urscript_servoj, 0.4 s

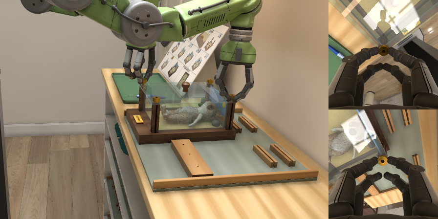R joints -15 12 39 56 123 140 164, 550 -83 138, -2 -6 -100, 92 -40 0, 16, tips 18 -17 147, 18 15 147, -18 8 145, -18 -10 145. L joints -21 -57 84 76 128 136 -162, 326 107 138, -5 4 -100, -66 -75 0, 14, tips 19 15 146, 18 -15 147, -18 -6 143, -18 6 143. Torso joints 841. Base. Camera 108 -1015 455, 25 91 -34, 97 -24 7
servoj([-0.2664, 0.2124, 0.6825, 0.9703, 2.1452, 2.4462, 2.8627]) # right
rq_move(224) # right
set_thumb([0.018, -0.017, 0.147]) # right
set_index([0.018, 0.015, 0.147]) # right
set_middle([-0.018, 0.008, 0.145]) # right
set_ring([-0.018, -0.010, 0.145]) # right
servoj([-0.3732, -0.9868, 1.4664, 1.3317, 2.2293, 2.3768, -2.8233]) # left
rq_move(226) # left
set_thumb([0.019, 0.015, 0.146]) # left
set_index([0.018, -0.015, 0.147]) # left
set_middle([-0.018, -0.006, 0.143]) # left
set_ring([-0.018, 0.006, 0.143]) # left
set_torso([0.841])
set_base([0.000, 0.000, 0.0000])

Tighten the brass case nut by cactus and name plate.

servoj([-0.2657, 0.1974, 0.6955, 0.9853, 2.1389, 2.4624, 2.8691]) # right
rq_move(219) # right
set_thumb([0.018, -0.018, 0.147]) # right
set_index([0.018, 0.016, 0.147]) # right
set_middle([-0.018, 0.009, 0.145]) # right
set_ring([-0.018, -0.012, 0.146]) # right
servoj([-0.3737, -0.9962, 1.4788, 1.3297, 2.2268, 2.3793, -2.8489]) # left
rq_move(221) # left
set_thumb([0.018, 0.017, 0.146]) # left
set_index([0.018, -0.016, 0.147]) # left
set_middle([-0.018, -0.007, 0.143]) # left
set_ring([-0.018, 0.007, 0.143]) # left
